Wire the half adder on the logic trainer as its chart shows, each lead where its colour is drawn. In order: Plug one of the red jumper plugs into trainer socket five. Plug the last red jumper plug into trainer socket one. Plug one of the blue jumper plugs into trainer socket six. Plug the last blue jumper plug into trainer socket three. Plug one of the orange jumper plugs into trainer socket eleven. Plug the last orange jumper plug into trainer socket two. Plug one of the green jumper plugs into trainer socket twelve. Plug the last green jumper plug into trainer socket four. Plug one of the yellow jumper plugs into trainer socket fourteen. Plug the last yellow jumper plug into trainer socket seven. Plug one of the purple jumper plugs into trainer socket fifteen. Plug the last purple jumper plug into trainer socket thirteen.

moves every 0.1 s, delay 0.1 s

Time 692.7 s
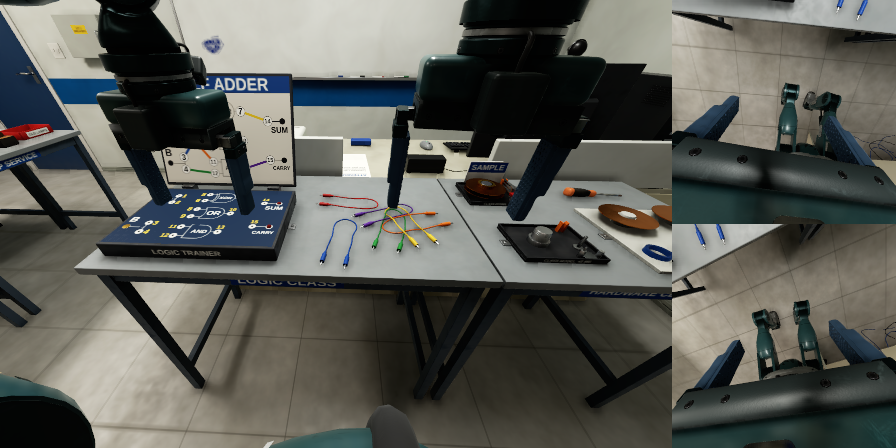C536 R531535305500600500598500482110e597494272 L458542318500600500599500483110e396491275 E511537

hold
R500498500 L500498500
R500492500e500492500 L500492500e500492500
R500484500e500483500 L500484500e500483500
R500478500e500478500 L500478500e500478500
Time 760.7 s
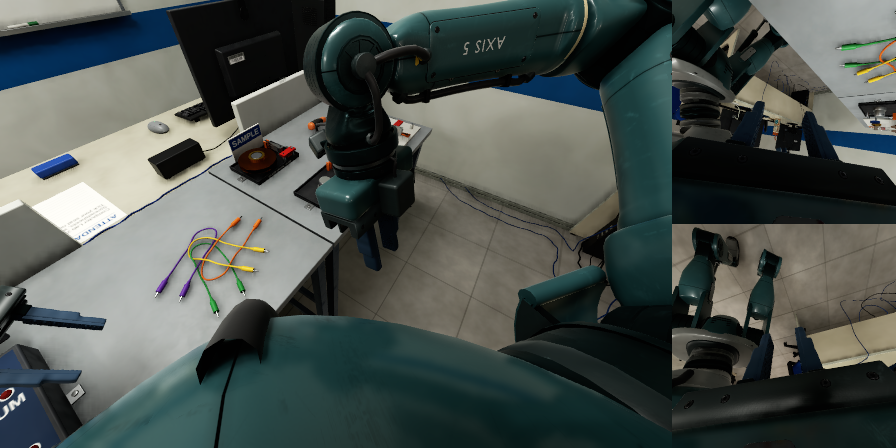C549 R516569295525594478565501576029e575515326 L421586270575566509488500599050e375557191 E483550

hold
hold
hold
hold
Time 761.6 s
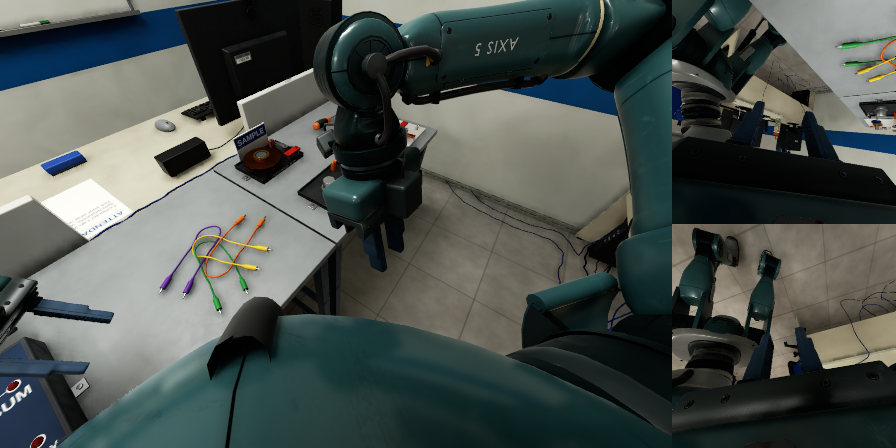C549 R522569294523594476571500570029e583515319 L425586277575566502497500600050e373557202 E488550

E616500
E635500
E642500
E636500
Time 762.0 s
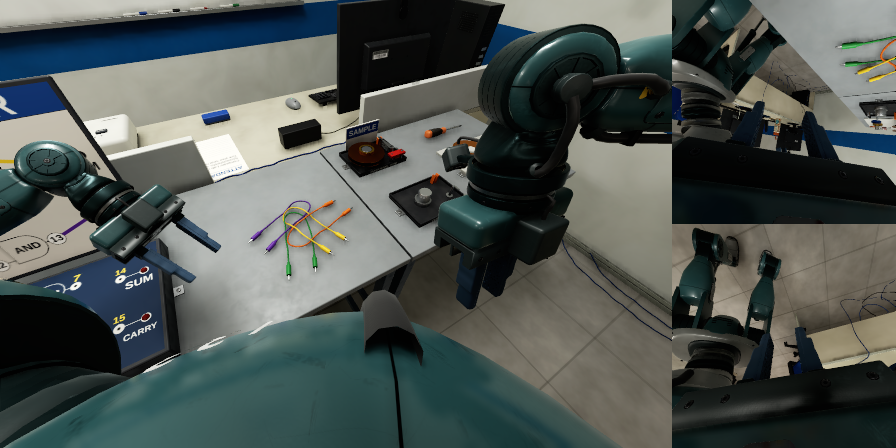C549 R551569274507594467597501523029e616515265 L459586310566566463549500587050e375557272 E519550

E617500
E586500
E550500
hold
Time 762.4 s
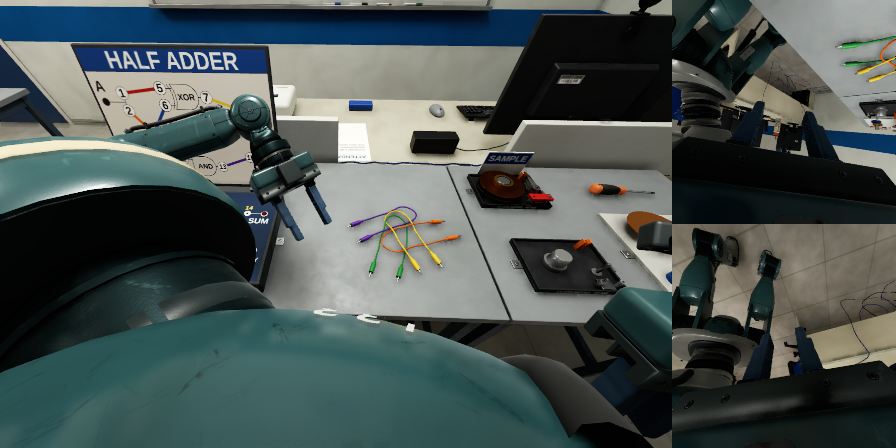C549 R564569249493594467598501480029e619515212 L496586320544566438582500558050e405557322 E544550

hold
hold
hold
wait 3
Le502511498
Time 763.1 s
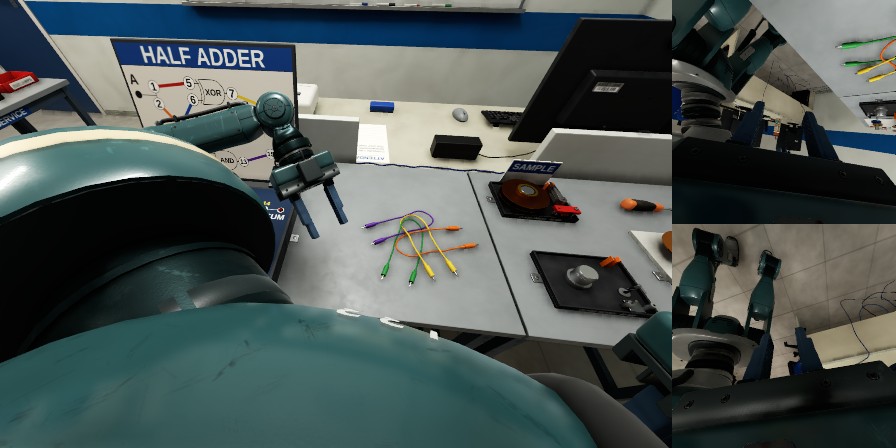C549 R564569248492594467598501478029e619515210 L498586320543566438582500557050e406557324 E545550

Le505521496
Le507526495
Le509527494
Le511529494
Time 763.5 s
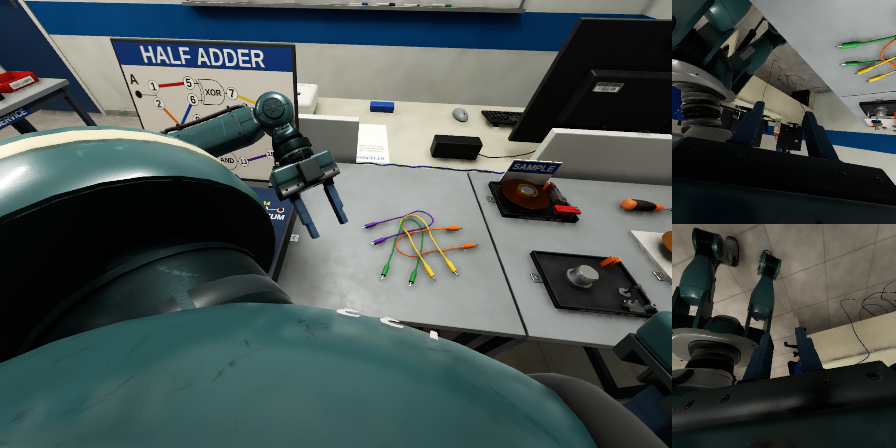C549 R564569248492594468598500478029e619515210 L498586320543566438582500557050e409567321 E545550

Le513529494
L506502503500499500500e514524497
L517505508500495500500e513511504
L526509512499492500500
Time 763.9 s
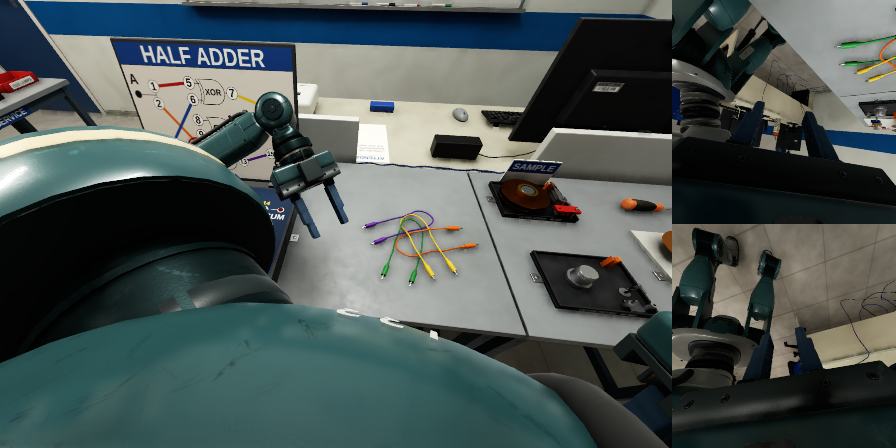C549 R564569248492594468598500478029e619515210 L500587321544566438581500558050e415577321 E545550

L532510515499491499500
L533508515500491499500
L530506514500492499500
L532506515499491499500
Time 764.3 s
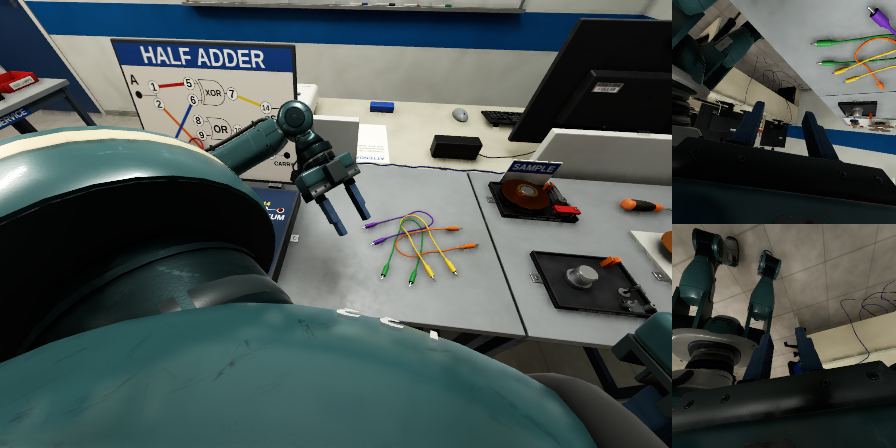C549 R564569248492594467598500478029e619515210 L514591328552565445573500569050e422578326 E545550

L539507519499489499500
L546508522499488499500e535517510
L548508522500488498500e540521506
L548508522500488498500e541519503
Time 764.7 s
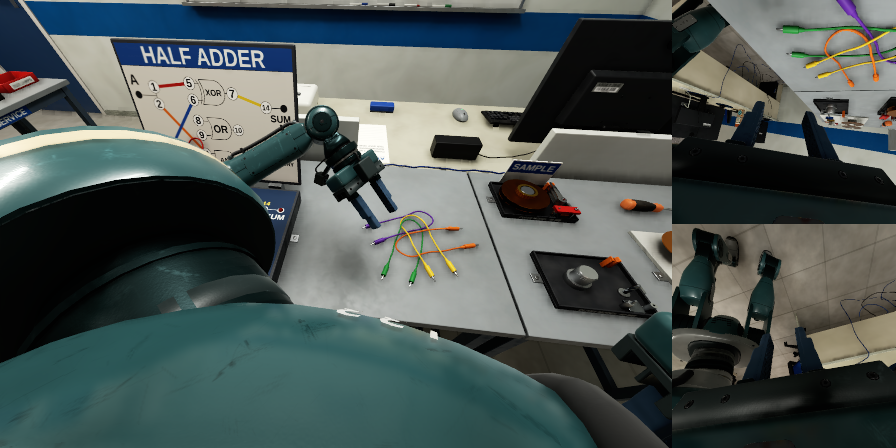C549 R564569248492594467598500478029e619515210 L533595337562563453560500580050e436585330 E545550

L548508523499487499500
L548510523499487499500
L548511523500487498500
L547512522500486498500
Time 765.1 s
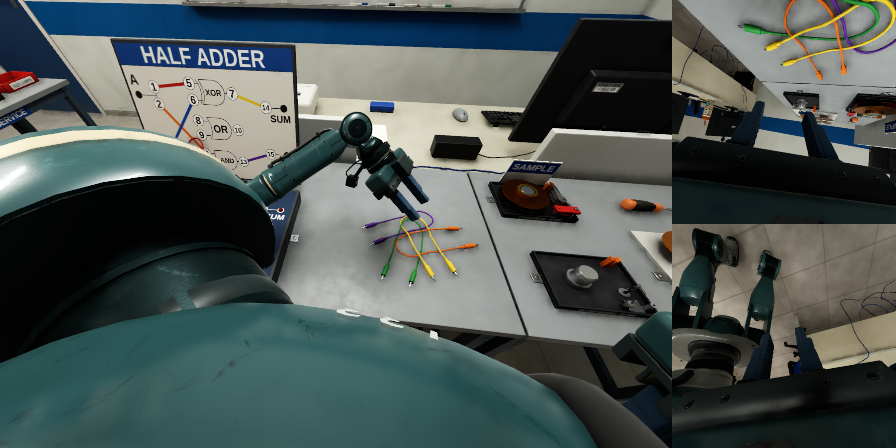C549 R564569248492594467598500478029e619515210 L551599346569562463547501588050e453589332 E545550

L546513522500486498500
L545517522500485498500
L543523521499483498500
L534522517499485499500
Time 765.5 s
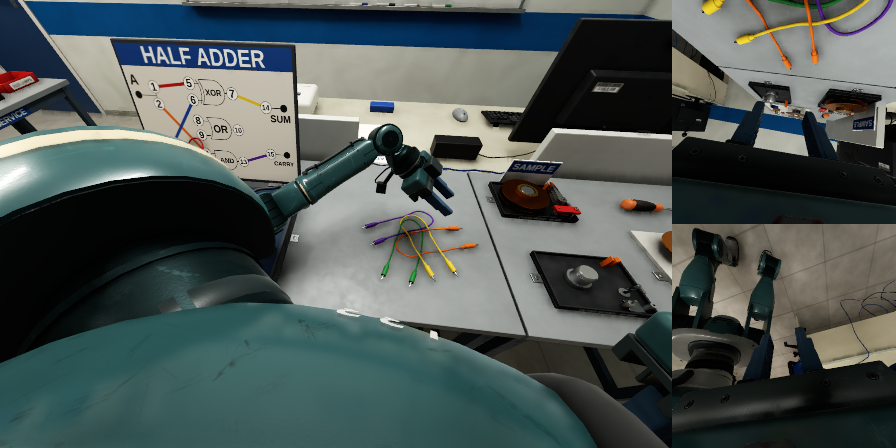C549 R564569248492594467598500478029e619515210 L571606356577560478527500596050e468592330 E545550

L520516510500490499500
L509510506501494499500
L504508503500496500500
L504506502500496500500
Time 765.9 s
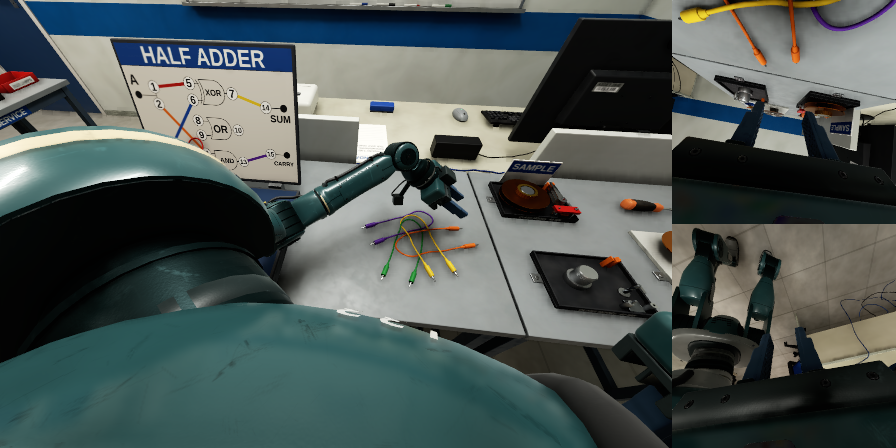C549 R564569248492594467598500478029e619515210 L579612360580559489514500599050e472594328 E545550

L503506502500497499500
L503506502500497499500
L503507502500497500500
L503507501500497500500
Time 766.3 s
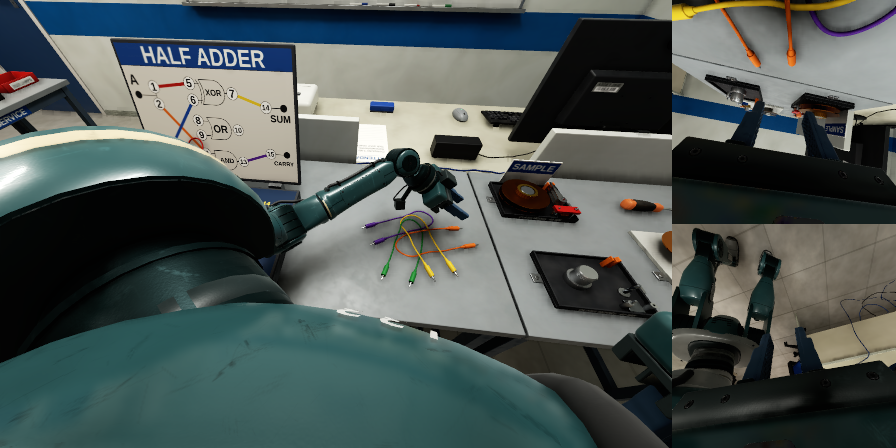C549 R564569248492594467598500478029e619515210 L581615361581558493509500600050e473595327 E545550

L502507501500497500500
L502507501500497500500
L502507501500497499500
L501507501500497499500
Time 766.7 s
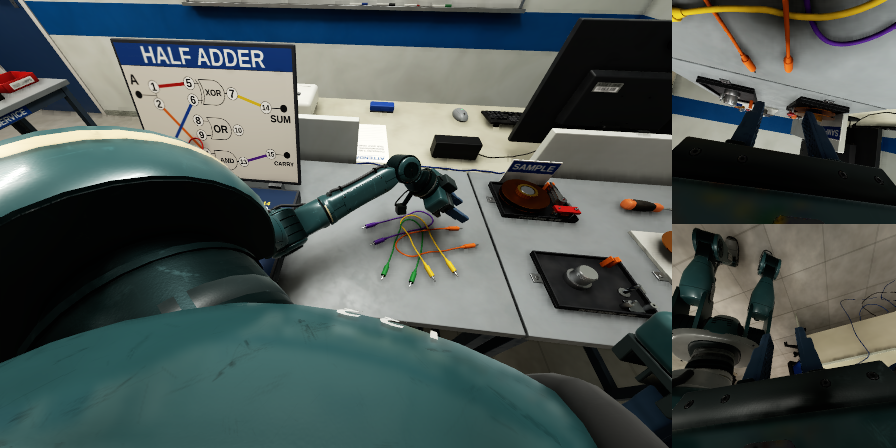C549 R564569248492594467598500478029e619515210 L582618361581558496505500600050e473596325 E545550

L500507501500497500500
L501507501500498500500
L501506500500498500500
hold
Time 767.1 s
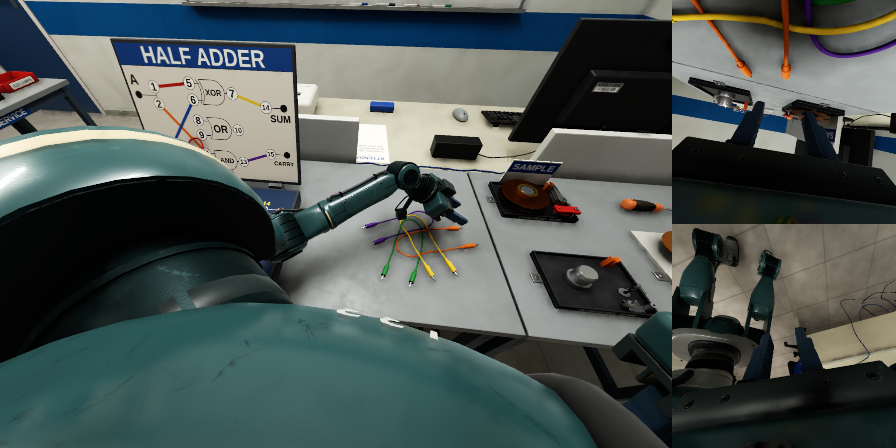C549 R564569248492594467598501478029e619515210 L582621362582558499501500600050e473598324 E545550

L500501500
hold
hold
hold
L498506498500497501480
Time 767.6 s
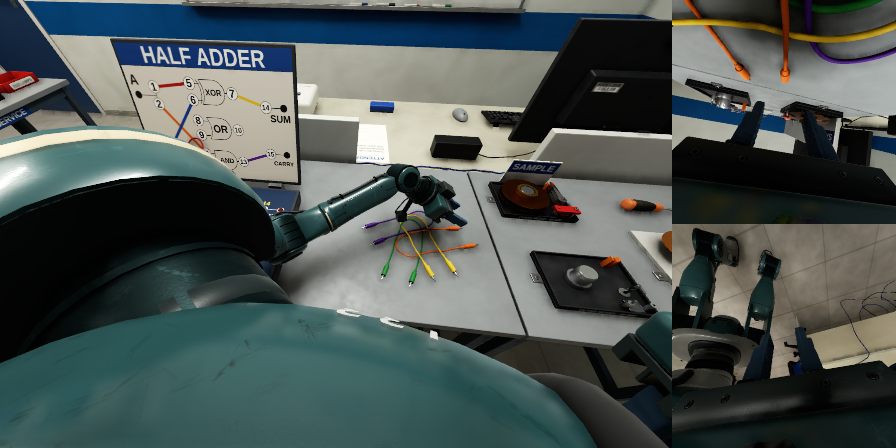C549 R564569248492594467598501478029e619515210 L582622362582558500500500600050e473598323 E545550

L496512497500494501500
L496514496499494501500
L496513497499494502500
L499513498
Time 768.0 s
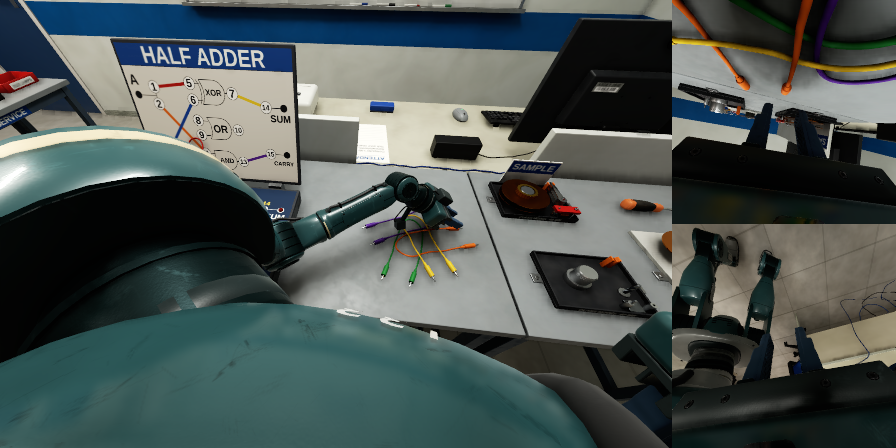C549 R564569248492594467598501478029e619515210 L580627360580560507491501600030e472601320 E545550

L503510499
hold
hold
hold
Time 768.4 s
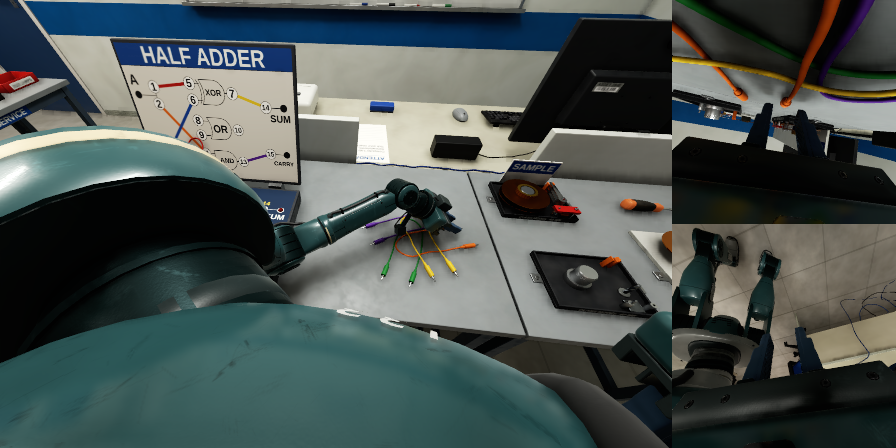C549 R564569248492594467598500478029e619515210 L581630360580560507490501600030e472601319 E545550

hold
L500501501
L500502501
L500503500
L500504500
L500505500
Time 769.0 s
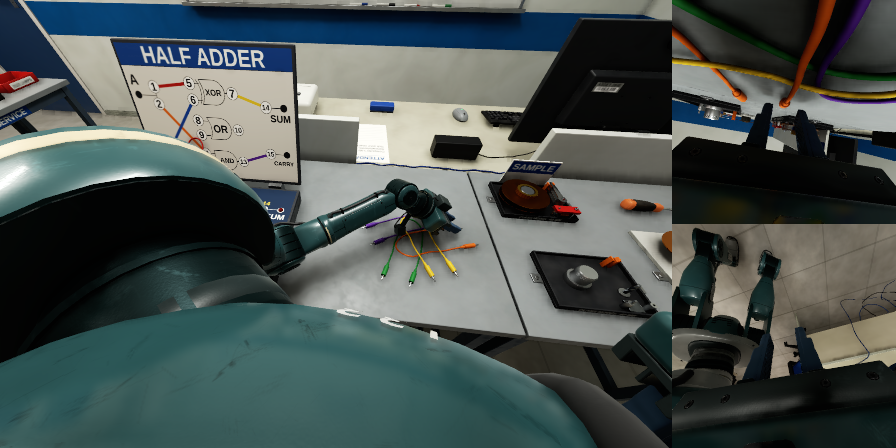C549 R564569248492594467598500478029e619515210 L581631360580560507491500600030e473601319 E545550

L500505500500499500500
L500504500
L500504500501500500500
L500504500
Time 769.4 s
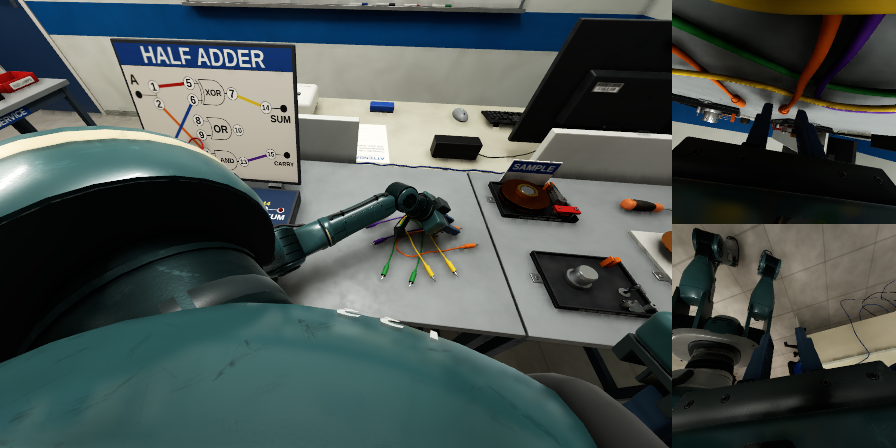C549 R564569248492594467598500478029e619515210 L581632360580560508490500599030e473602318 E545550

L500504500
L500505500
L500500500
hold
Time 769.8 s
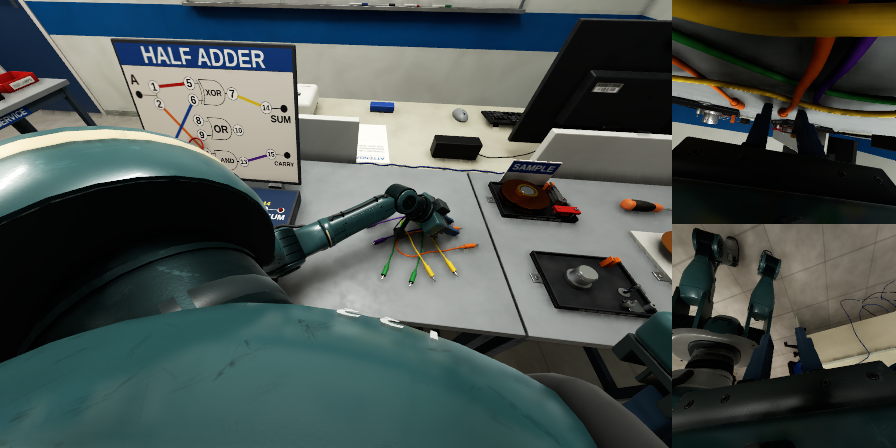C549 R564569248492594468598500478029e619515210 L581633360580559508490500600030e473602318 E545550

hold
hold
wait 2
L500500500500500500470
hold
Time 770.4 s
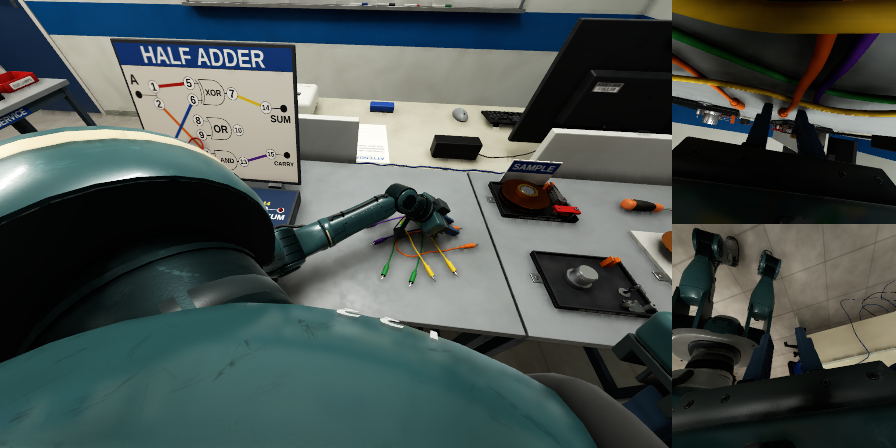C549 R564569248492594467598501478029e619515210 L581633360580560508490500600027e473602318 E545550

hold
hold
hold
hold
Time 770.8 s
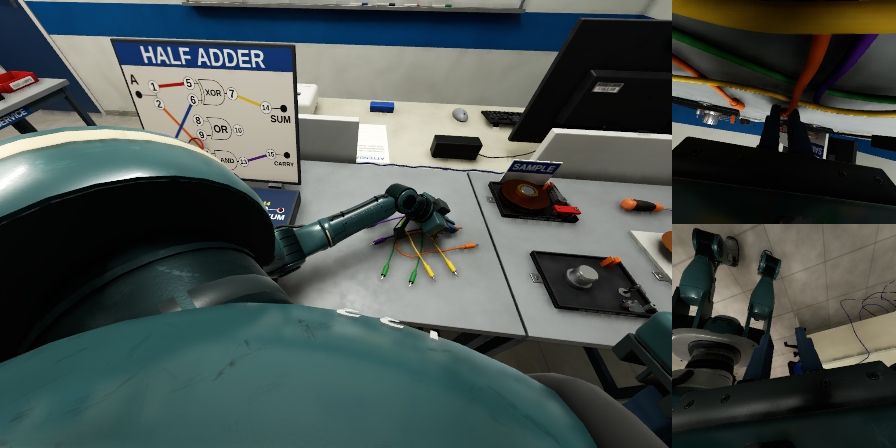C549 R564569248492594467598500478029e619515210 L581633360580560508490500600011e473602318 E545550

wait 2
R501501500 L499488500500501499500
R501503501 L499475500500503497500
R502505501 L500463499500505496500
R503506501 L500455498500506495500
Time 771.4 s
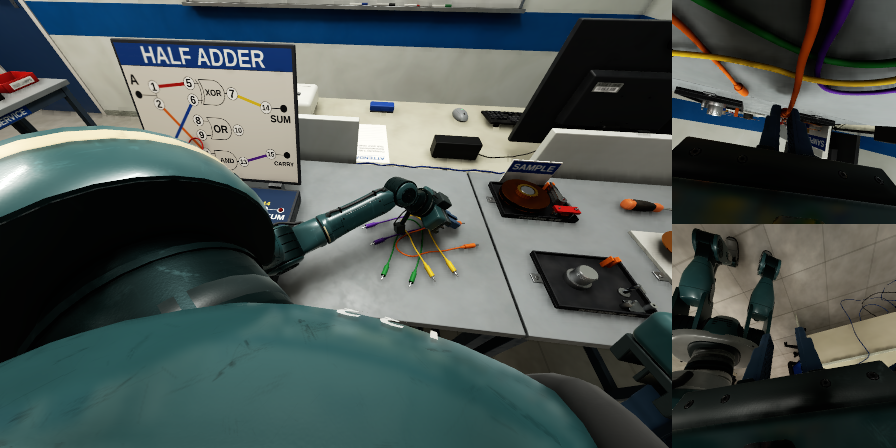C549 R565570248492594467598500478029e619516210 L581624360582557505494500600011e472600320 E545550

R503507501 L500452498500507494500
R503507501 L500453496500508493500e497490513
R504508501 L500452495500508493500
R504508501 L500453495500508493500
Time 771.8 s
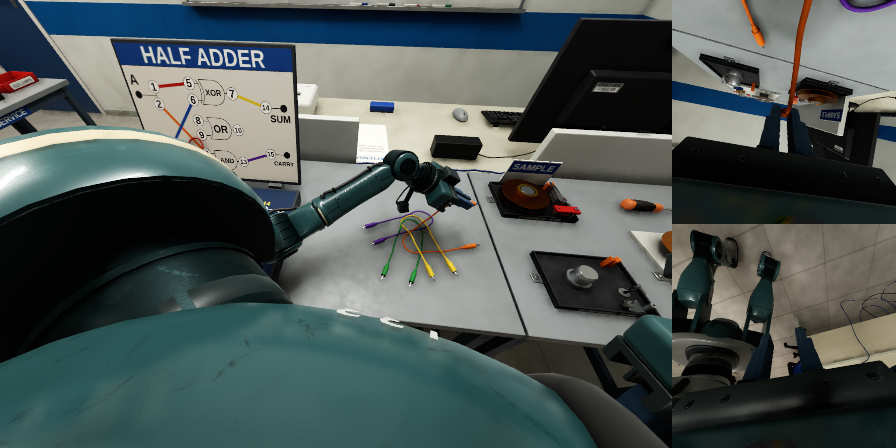C549 R566574249492594467598501478029e620518210 L581603358587549496505500600011e471596325 E545550

R504509501 L501453493499509492500
R504509502 L501454492499510491500
R504510502 L501455490498511491500
R505512502 L502454487498512490500
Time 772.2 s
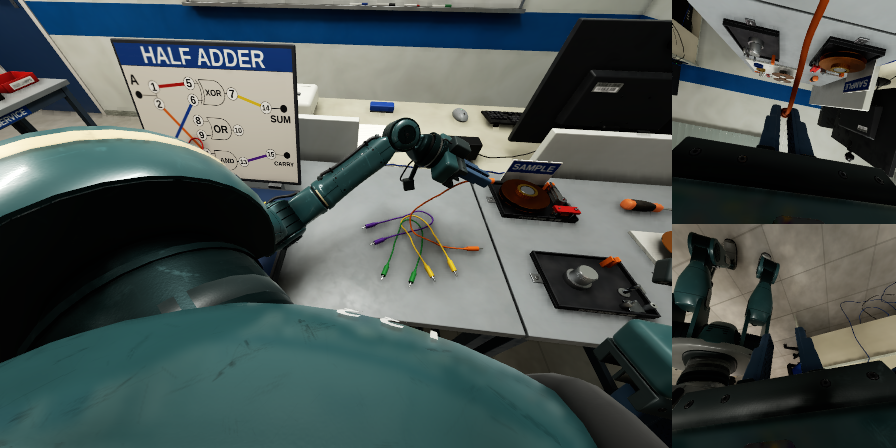C549 R568578249492594467598500478029e620521210 L582582355591537482520500598011e473592329 E545550

R506513502 L503455484497513489500
R506513502 L503457482496514488500
R507514503 L503458480495515487500
R507516503 L504459478494516487500
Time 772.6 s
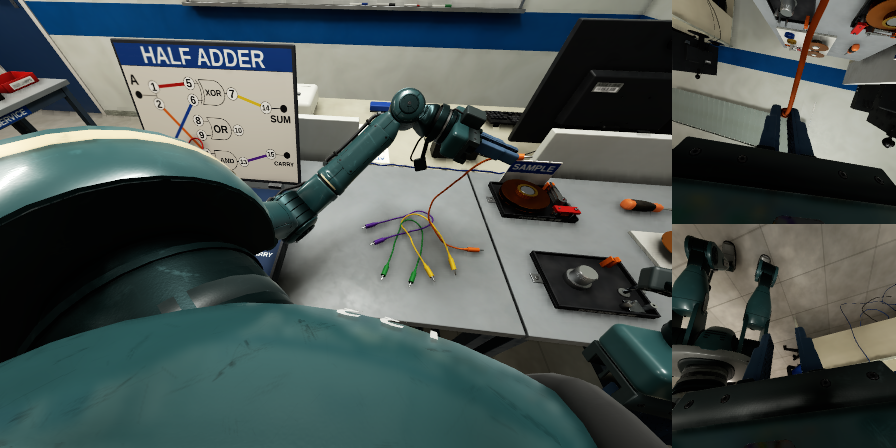C549 R571584250492594467598500478029e621524210 L583563347590519461540500592011e480589331 E545550

R507517502e501505499 L505461475493517487500
R508517503 L505462474492517487500
R508517503 L505461475491517487500
R508517502 L505461477490517488500
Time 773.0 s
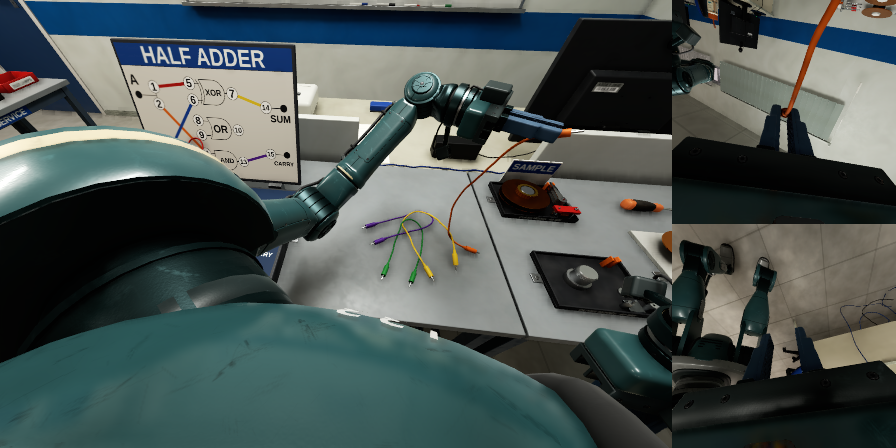C549 R575592252492594467598500478029e622527209 L586543335576493436564500577011e492585330 E545550

R507516503 L505459479490516490500
R506515503 L504459481491514491500
R504511502 L503467486493511494500
R503506501 L502478492495507496500
